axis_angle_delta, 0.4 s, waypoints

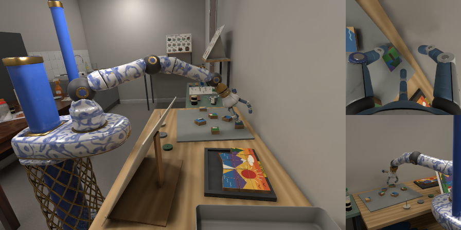R 809 188 73, 59 -3 -81, 36 -88 30, 74, tips 0 -45 146, 39 22 147, -39 22 147. Base. Camera 525 -754 448, -9 93 -35, 100 7 -6

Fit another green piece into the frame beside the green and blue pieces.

position: -0.1 -0.2 -1.6; rotation: 0.64 -0.57 0.52 0.1; gripper: 7.4; thumb: 0.0 0.1 0.0; index: 0.0 0.1 0.0; middle: -0.1 0.0 0.0
base: 0.0 0.0 0.0
